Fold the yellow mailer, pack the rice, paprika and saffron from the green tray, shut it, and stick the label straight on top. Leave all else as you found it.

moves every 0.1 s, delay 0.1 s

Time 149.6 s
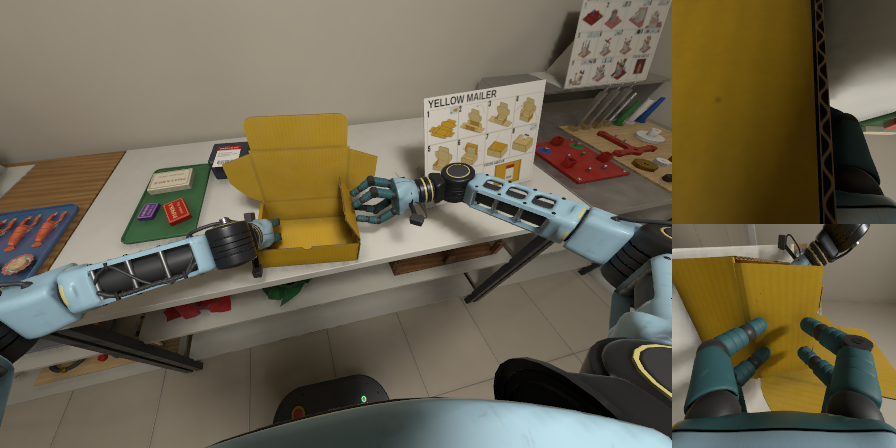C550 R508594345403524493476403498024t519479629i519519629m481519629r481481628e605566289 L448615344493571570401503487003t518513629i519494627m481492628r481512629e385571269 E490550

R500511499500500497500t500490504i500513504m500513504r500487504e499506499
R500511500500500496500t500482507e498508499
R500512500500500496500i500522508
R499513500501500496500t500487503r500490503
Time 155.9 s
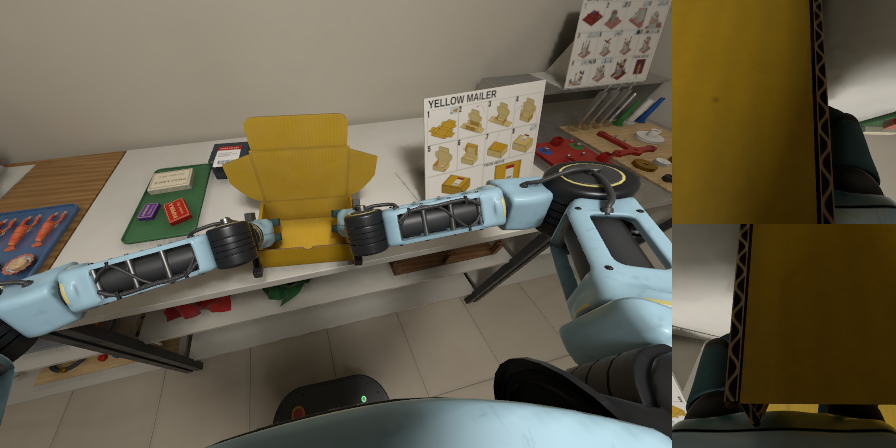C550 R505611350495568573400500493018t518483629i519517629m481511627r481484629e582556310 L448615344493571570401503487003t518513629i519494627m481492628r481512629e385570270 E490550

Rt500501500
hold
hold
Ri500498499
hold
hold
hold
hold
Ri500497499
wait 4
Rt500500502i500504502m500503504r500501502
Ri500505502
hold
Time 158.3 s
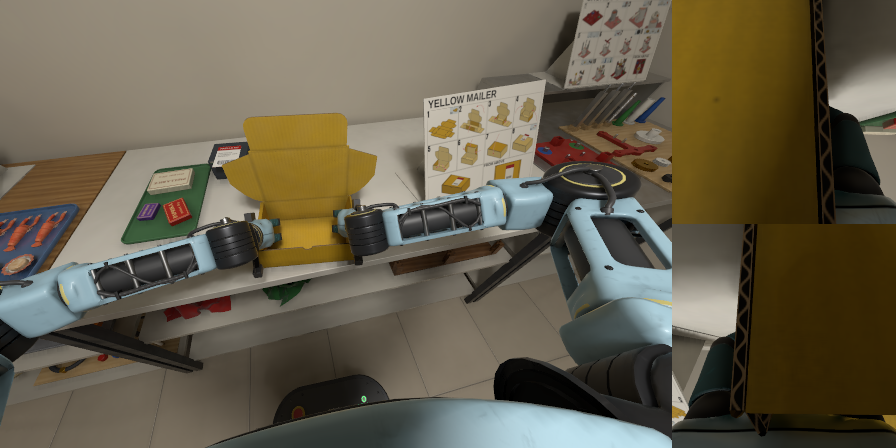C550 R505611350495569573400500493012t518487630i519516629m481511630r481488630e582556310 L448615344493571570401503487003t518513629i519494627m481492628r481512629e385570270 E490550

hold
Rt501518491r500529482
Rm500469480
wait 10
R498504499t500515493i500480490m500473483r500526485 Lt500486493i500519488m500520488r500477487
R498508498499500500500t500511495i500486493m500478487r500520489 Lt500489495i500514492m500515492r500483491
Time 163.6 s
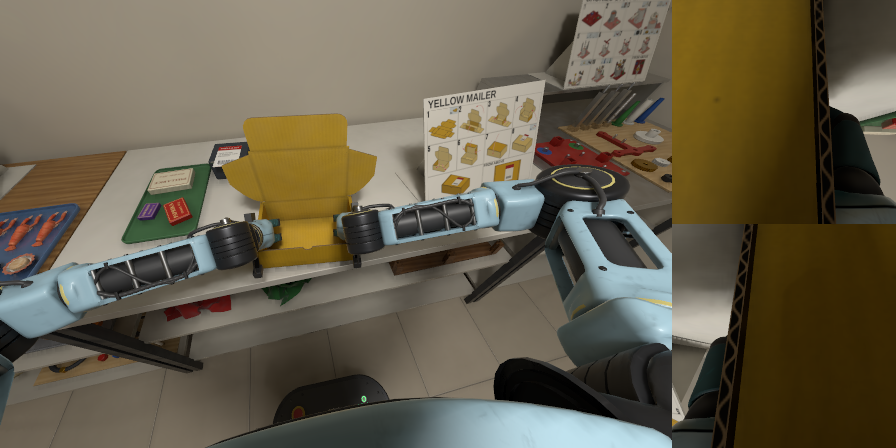C550 R505615350497572569400501494003t518487629i519507626m481507629r481488630e581557311 L448615344493571570401503486003t518514629i519494627m481492628r481512629e385570270 E490550

R500490500t500505498i500496498m500493497r500508497 Lr500474485
Rt501500500i500501500m500500499r500499500
Rm500499500
hold
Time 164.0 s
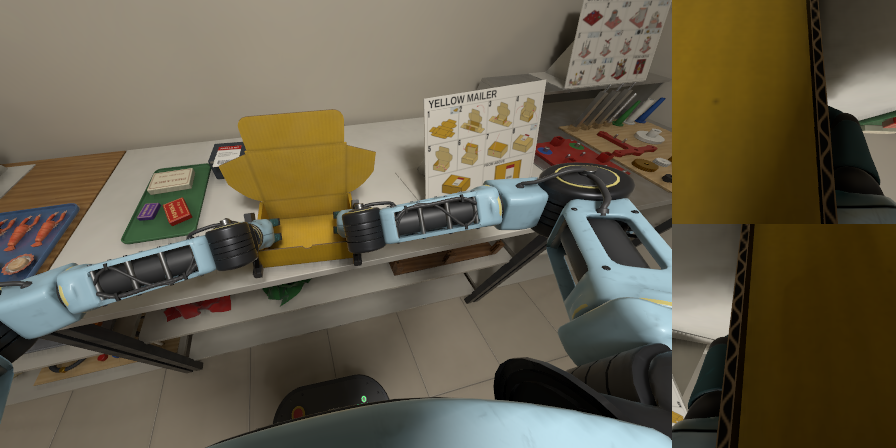C550 R505613350497571571400501494006t519485630i519507626m481509629r481486630e581557310 L448615344493571570401504487003t518513629i519494627m481492628r481512629e385570269 E490550

Rt499502499
Rt499502499i500499499m500498499r500502499
Rt499503499i500498499
Rm500497498r500503499
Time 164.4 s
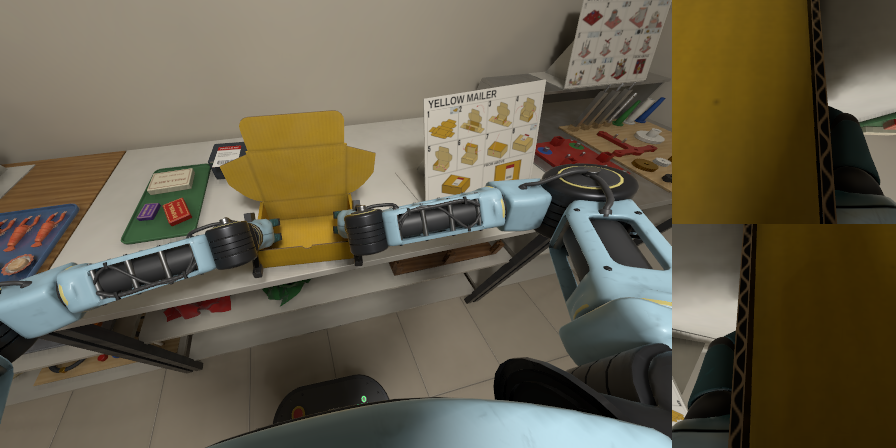C550 R505612350495570572400500493007t518485630i519508626m481509629r481486630e582557310 L448615344493571570401504487003t518513629i519494627m481492628r481512629e385570269 E490550

hold
Rt500502500i500505504m500498500r500504499
Rt500507497i500497500m500490496r500512495
Rt500513494i500488495m500482491r500521490
Rt500514494i500484492m500479489r500522489
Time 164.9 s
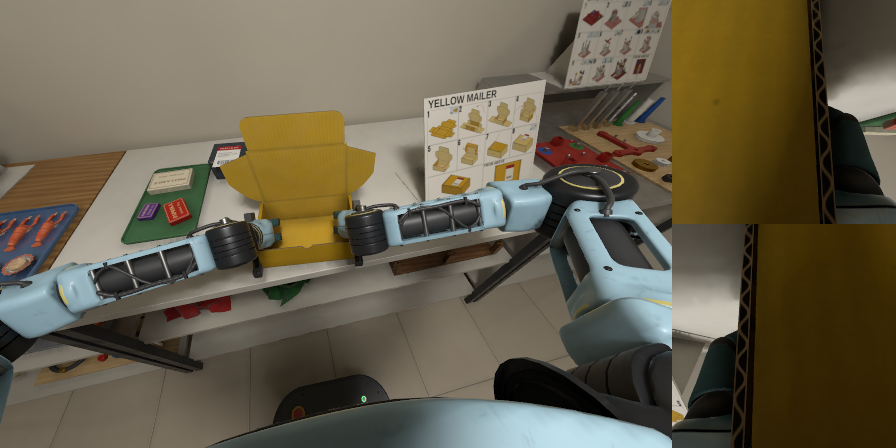C550 R505613350495570572400500493005t518486630i519508627m481508629r481488630e582557310 L448615344493571570401504487003t518513629i519494627m481492628r481512629e385570269 E490550

Rt500515493i500484491m500477486r500524487
Rt500517492i500482490m500474484r500526485
Rt500519491i500479488m500472482r500529483
hold
Rt500518491
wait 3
R499502499t500514494i500485492m500478487r500523488 Lt500488494i500516491m500517490r500480489
R499504499t500511496i500490495m500482491r500518491 Lt500491496i500511494m500513493r500485492
R499507499t500508497i500493497m500486493r500515493 Lt500493498i500508496m500510496r500488495
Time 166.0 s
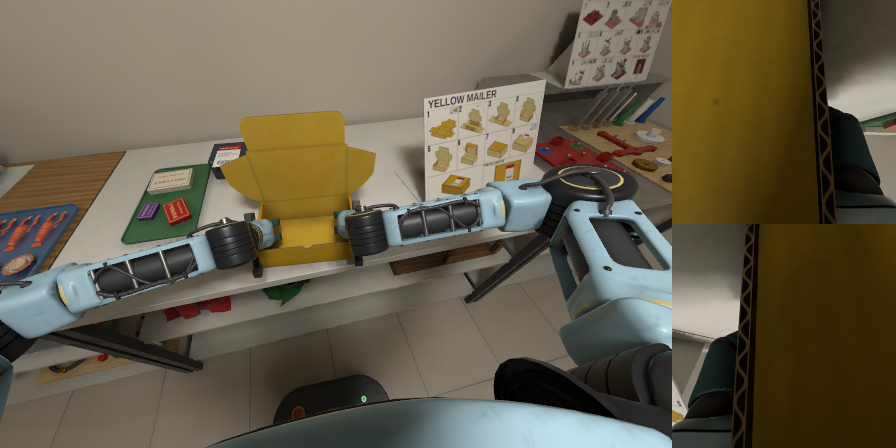C550 R505613350495570572400500493004t519487629i519507627m481508629r481488630e582557310 L448615344493571570401504487003t518513629i519494627m481492628r481512629e385570269 E490550

R499507499t500507497i500495498m500488494r500513494 Lt500494498i500505497m500507497r500490496
R499508500t500506498i500497498m500490495r500511495 Lt500495499i500504499m500506498r500492497
R498508500t500505498i500498499m500491496r500510496 Lt500496499i500503499m500505498r500493498
R498511500t500504499i500499500m500492497r500509497 Li500502499m500504498r500494498
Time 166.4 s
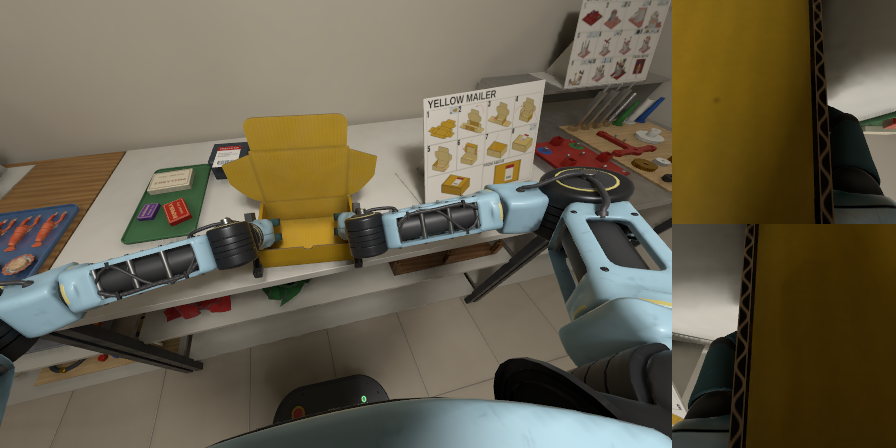C550 R505614350495569572400500493005t518486630i519507627m481508629r481487630e582558310 L448615344493571570401503486005t518514630i519493628m481491628r481513629e385571270 E490550

R499513500i500499500 Lt500497499i500502499r500495498
R499515500m500493497r500508497e496504501 Li500501499m500504498
R499516500i500499500m500494498 Lr500496498
R499516500t500504499 Lm500503499
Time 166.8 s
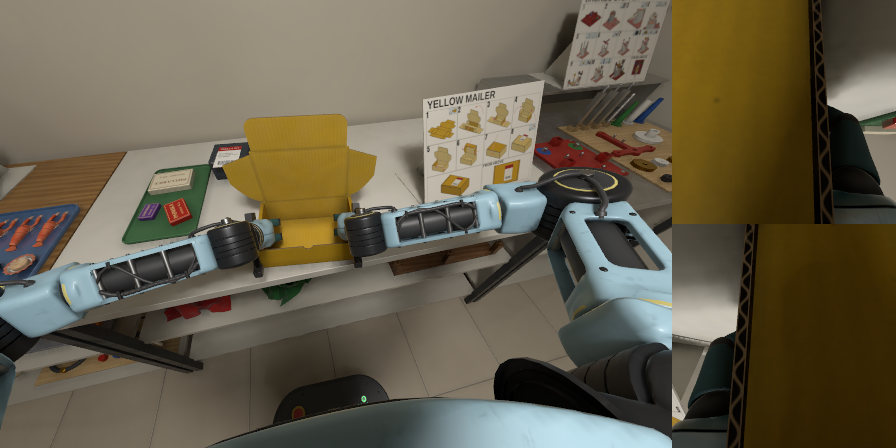C550 R505615351495571570400500493006t518485630i519508628m481508629r481487630e581558311 L448615345493571570401503486006t518514630i519492628m481491628r481513629e385571271 E490550

Rr500508497 Lt500498499
Li500501500
Rm500495498 Lr500496499
Ri500500499
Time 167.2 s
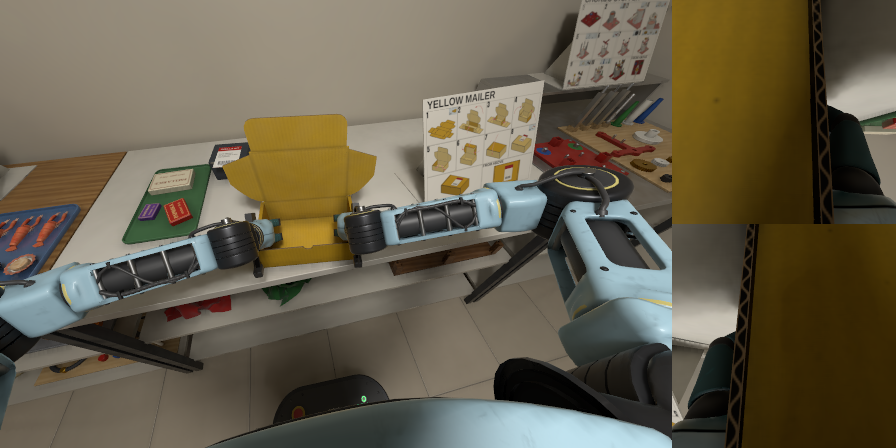C550 R505616351495572569400500493006t518485630i519508628m481508629r481486630e581558311 L448615345493571570401503486007t518515630i519492628m481491629r481513629e385571271 E490550

hold
hold
R499515502
R499517502
Lm500503499
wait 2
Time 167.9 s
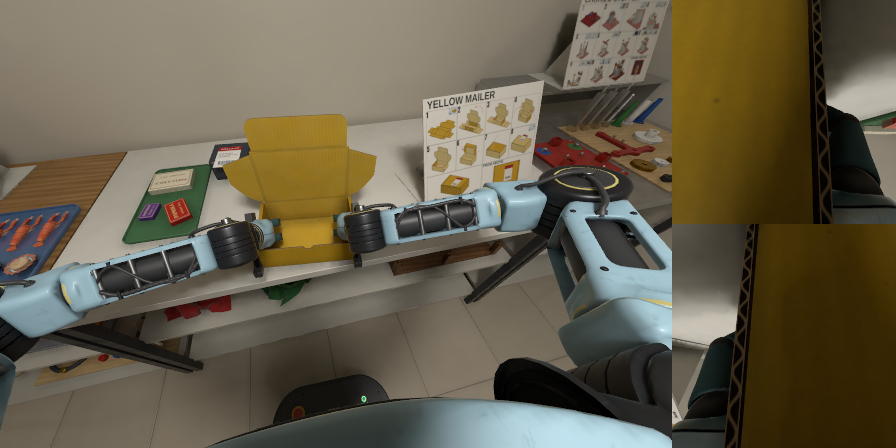C550 R504616351495573568400500493007t518485630i519508627m481508629r481486630e581558311 L448615345493571570401503486007t518515630i519492628m481490629r481513630e385571271 E490550

hold
R500514502t500502499m500498499r500504499 Lt500492497i500509496m500511495r500488495
R499511503t500501500m500501500r500501500 Lt500485493i500519489m500521488r500478488
R499508504507499500500t500498500i500502500m500502500r500498500 Lt500482491i500523485m500525484r500474484
R499505504t500496500i500505500m500504500r500496500 Li500522486r500474485
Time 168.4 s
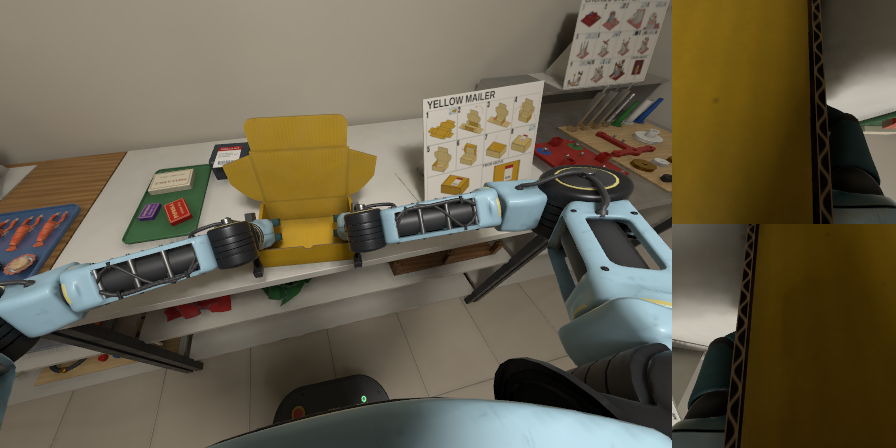C550 R504616350495574567400500492008t518484631i519508627m481508629r481485631e581558311 L448615345493571570401503486004t518513629i519493628m481492628r481512629e385571271 E490550

R500503505507499500500t500490500i500512502m500515501r500490500
R500501505t501489500i500513503m500515501r500489500
R500499505505499500500t501494500i500512503m500513501r500492500
R500497504i500508502r500497500
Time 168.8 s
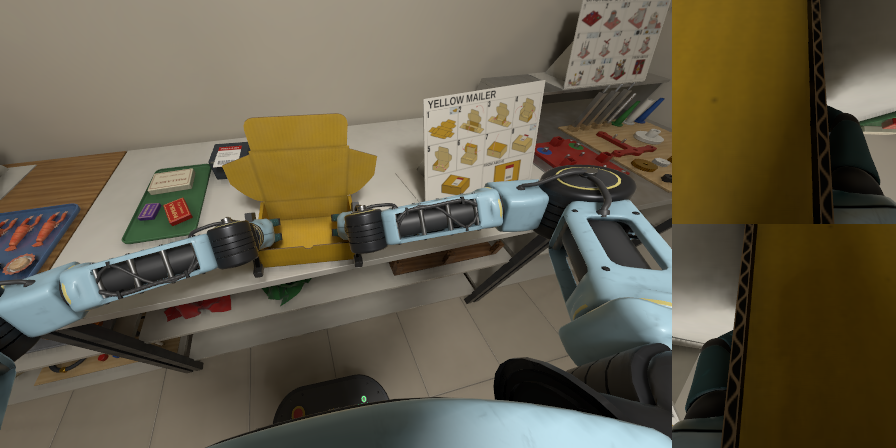C550 R504615351494572569400500491025t518475631i519517629m481518630r481477631e582557310 L448615344492571570401503486003t518513629i519494627m481492628r481512629e385571270 E490550

R500493503502499500500i500505501
R501489500500499500500i500503501m500502500
R502483497497499500500
R502480495495500500500
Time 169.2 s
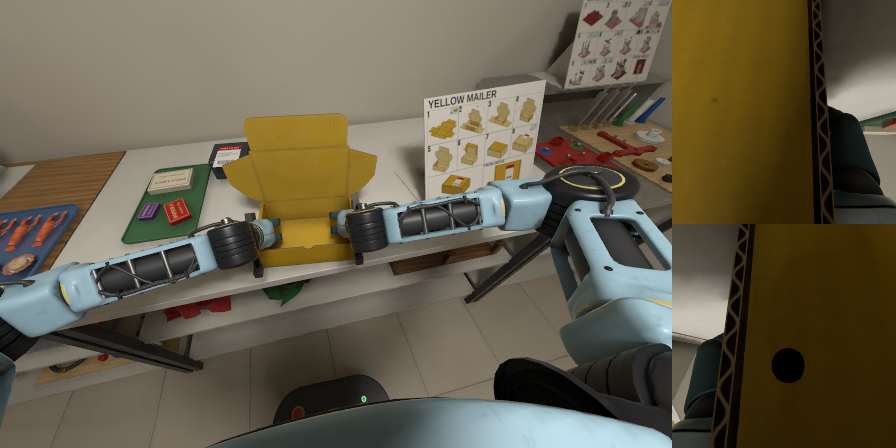C550 R505613351493571570401500490035t519474631i519525631m481525631r481474631e583556309 L448615344492571570401503486003t518513629i519494627m481492628r481512629e385571270 E490550

R501485496i500501500
R500492498
hold
hold
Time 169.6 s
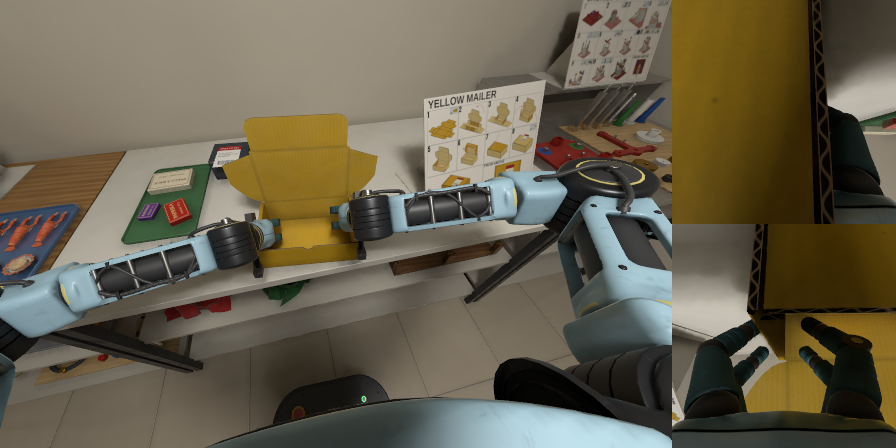C550 R505608350493574567401500490036t519474631i519525631m481526631r481474631e584554309 L448615344493571570401503486003t518513629i519494627m481492628r481512629e385571270 E490550

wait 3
R501501500
R501501501
hold
hold
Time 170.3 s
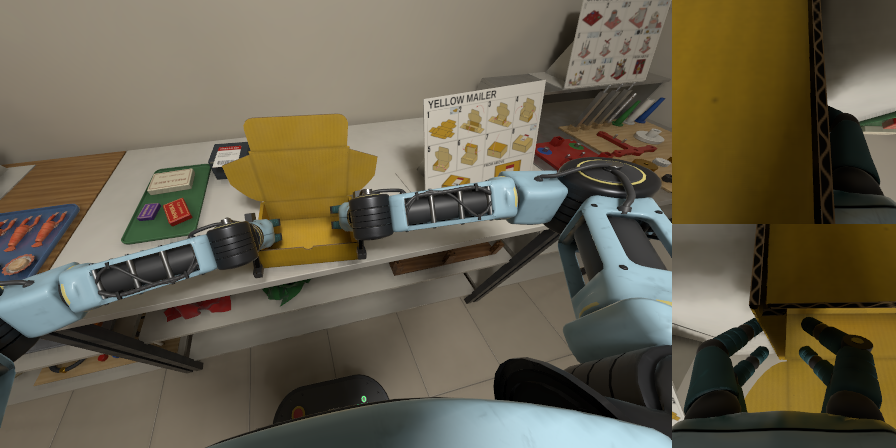C550 R505608350493574567401500490036t519474631i519526631m481526631r481474631e584554309 L448615344493571570401503486003t518513629i519494627m481492628r481512629e385571270 E490550

hold
L499504502t500487494i500517491m500519489r500481490
L499503503504501501500t500496498i500506497m500507497r500493497
L499501504t500501500i500499500m500499500r500501500
L499500504504501501500t500503500i500497500m500497500r500503500
L499499504504501501500t500505500i500495500m500495500r500505500
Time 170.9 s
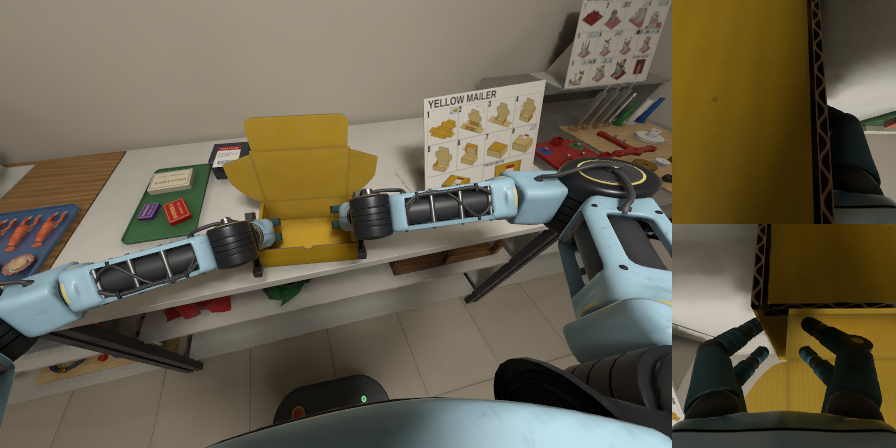C550 R505608350493574567401500490036t519474631i519526631m481526631r481474631e584554309 L448615344493571570401503487006t518515629i519492628m481490628r481513629e385570270 E490550

L499498504504502501500t500511501i500485502m500486501r500511501
L500497503i500484502m500486502r500511501
L500495502t500506501i500487502r500508501
L500487499499501500500t500502501i500493502m500494502r500504501
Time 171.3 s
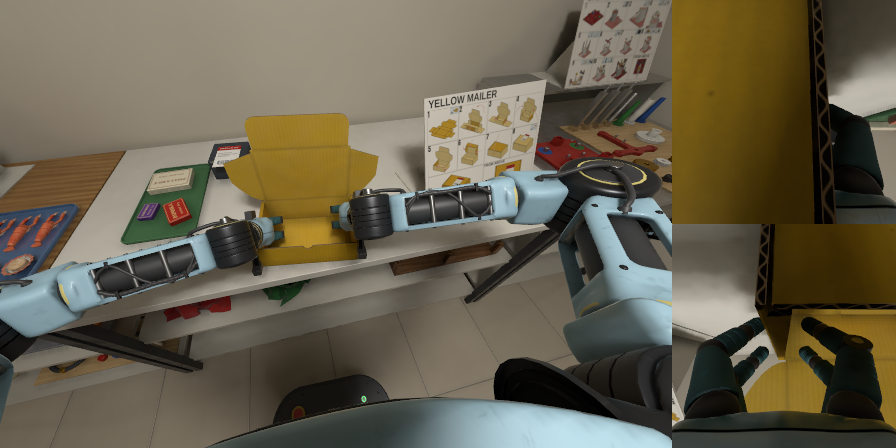C550 R505608350493574567401500490036t519474631i519526631m481526631r481474631e584554309 L448614345493569572401502489029t518525630i519479629m481479630r481523630e385570269 E490550

L499478495494501499500r500502501
L497470492490501499500m500498501
L496465491486500499500
L494460491482500498500
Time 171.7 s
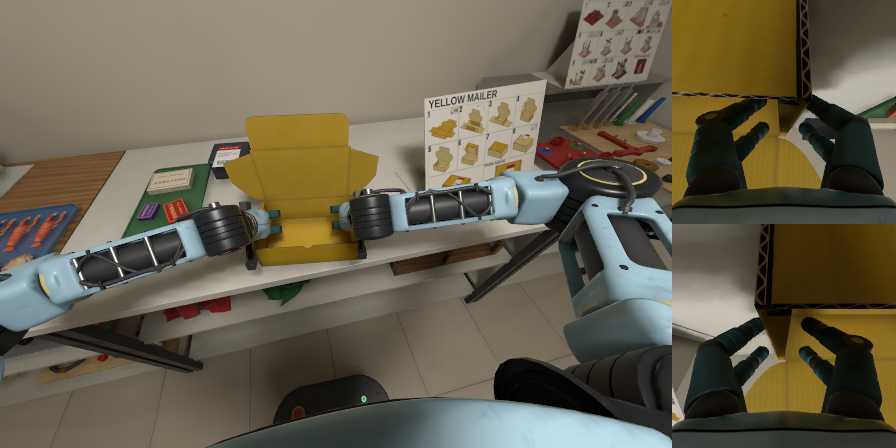C550 R505608350493574567401500490036t519474631i519526631m481526631r481474631e584554308 L448607344495574567401502490035t518526631i519474631m481474631r481526631e384567269 E490550

R501497499498500500500 L497459494479501498500
R504484498492500499500 L514468504478501497500
R507469496485500498500 L535482515478501498500
R510461495480499500500e509476495 L552493524479501498500e534494533
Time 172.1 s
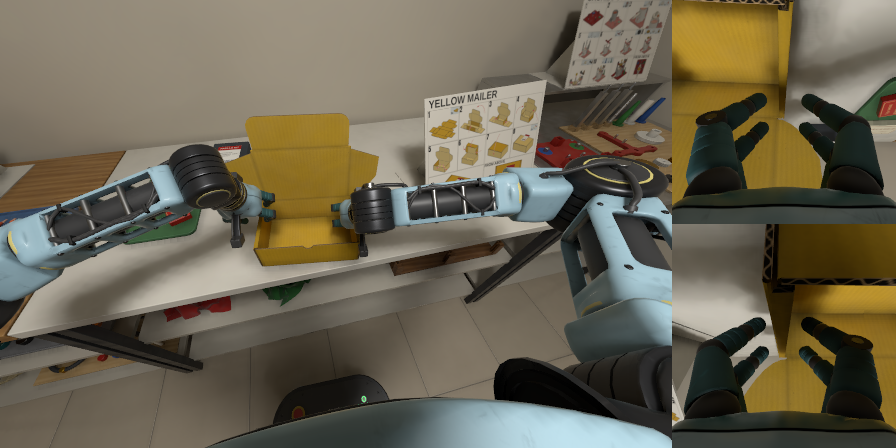C550 R506605350494577563401500490036t519474631i519526631m481526631r481474631e585553308 L449595343497588548401502490035t518526631i519474631m481474631r481526631e386560274 E490550

R513462495479499503500 L559500526481501498500
R519471497481498509500 L556513522483500498500
R524481499484497515500 L549529516484500499500
R529489501485496519500 L533547509489500499500
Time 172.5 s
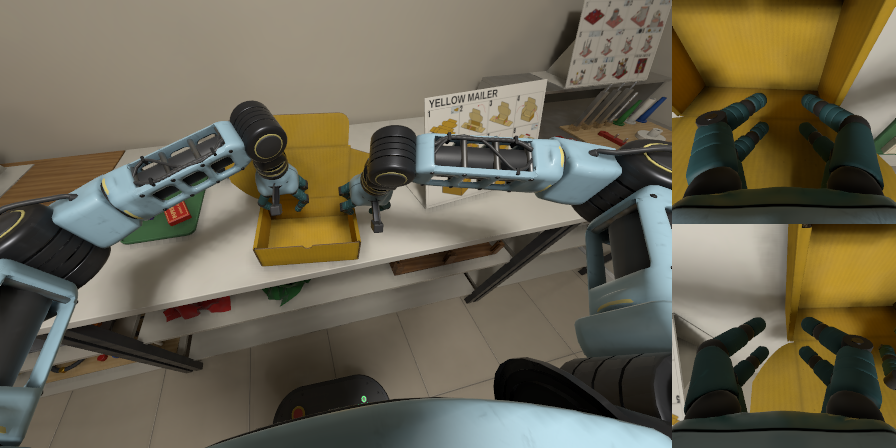C550 R511594348488589544401492489036t519474631i519526631m481526631r481474631e590546305 L467597351499597526401502490035t518526631i519474631m481474631r481526631e406556288 E490550

R530492502486497520500 L518556504494500499500
R530492503487497521500 L506552501498500499500
R529493503487497521500 L501541500
R530493503487497521500 L499530499500500500500
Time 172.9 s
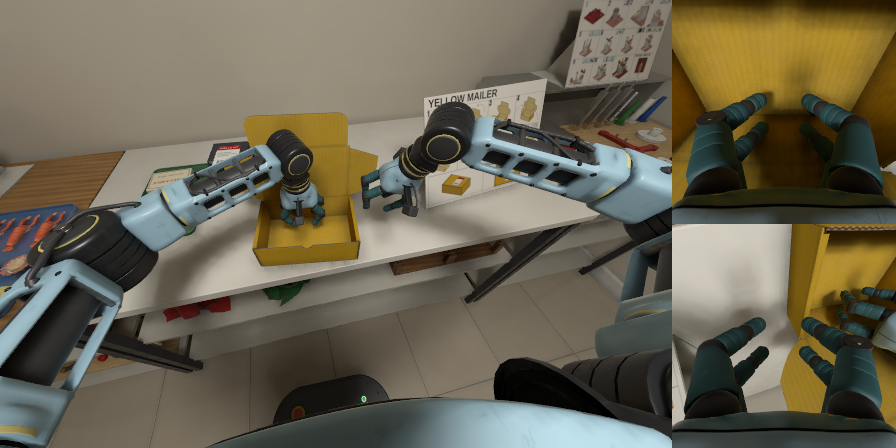C550 R520591348466590528406468488036t519474631i519526631m481526631r481474631e602548294 L474614352500599517401502490035t518526631i519474631m481474631r481526631e416563292 E490550

R528494503488497519500 L499521499499500500500
R520495502492498514500 L499513500497500500500
L499510500494500499500
L499510501492500498500i500499500
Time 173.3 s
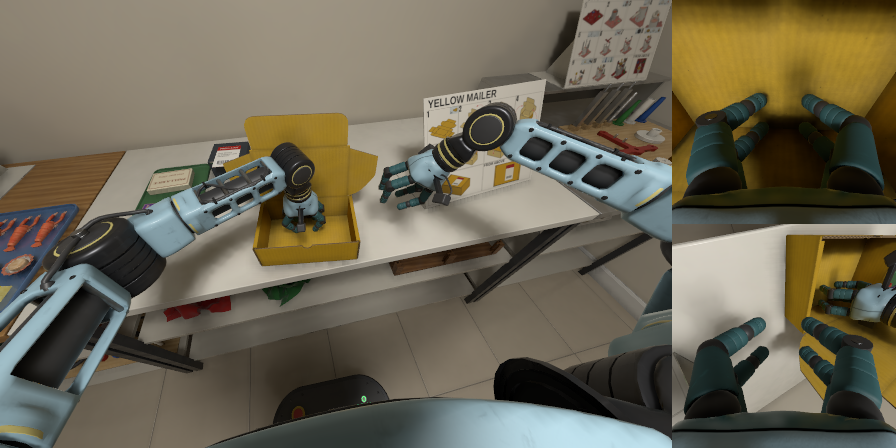C550 R528589349447583516415448491036t519474631i519526631m481526631r481474631e609551285 L473619353500599515401501490035t518526630i519475631m481474631r481526631e417566292 E490550

L499510501491500498500t501500501
hold
L500509499497500499500t501501502
hold
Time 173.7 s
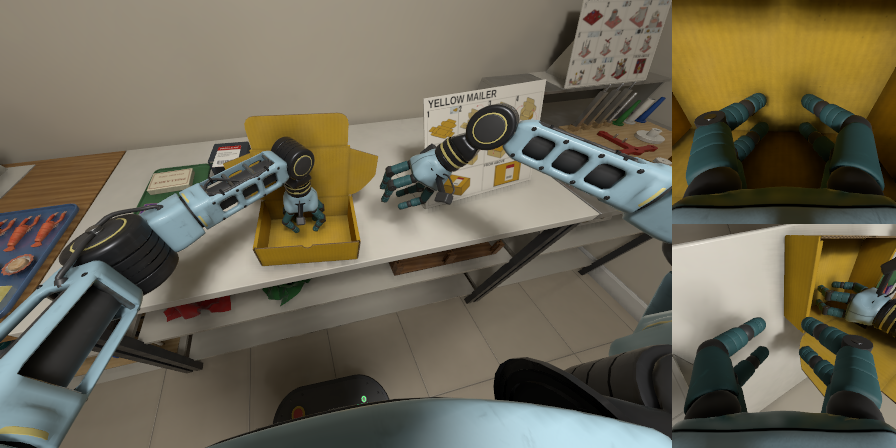C550 R529589350446583515416447491036t519474631i519526631m481526631r481474631e610551285 L473620354501600505401501490035t518525630i519474631m481474631r481526631e422566293 E490550

hold
L499509498501500499500
hold
Lt501502502i500499501
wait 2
R499499500 L500509498
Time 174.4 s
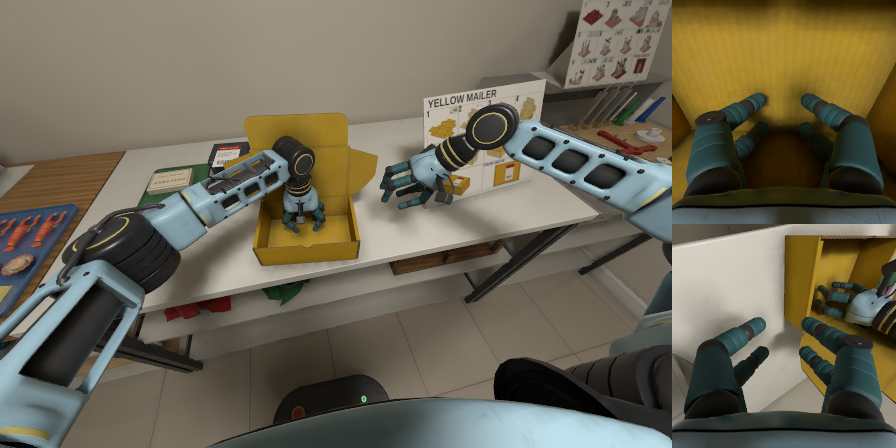C550 R529589350446583516416447491036t519474631i519526631m481526631r481474631e610551285 L473620354500600504400501491035t519525631i519474631m481474631r481526631e423565294 E490550

Lt501503502
hold
R499499499
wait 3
R490501499504501494500t500504500i500495500m500496500r500505500 Lt501503502
R481503498507502488500
R474504497510503483500t500504500
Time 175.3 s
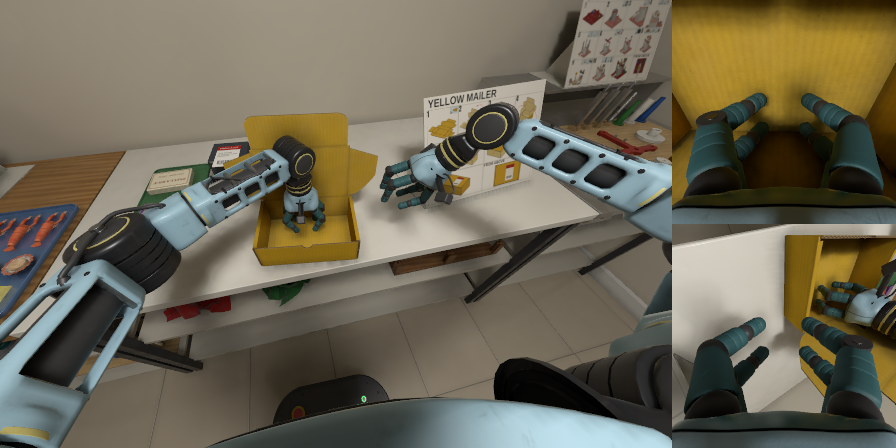C550 R528589349448584516415448491035t519474631i519525631m481525631r481475631e609551285 L473620354500600504400500491035t519526631i519474631m481474631r481526631e423565294 E490550

R472505496511504481500t500504500i500496500m500496500r500504500e481491525 Lt501503501
R472505496512504481500t500502500i500496499r500504499 Li500499500
R472505496512504482500t500509497i500485495m500486496r500515495 Lt501504501
R472505497512503482500t500503499i500495499m500495499r500505499
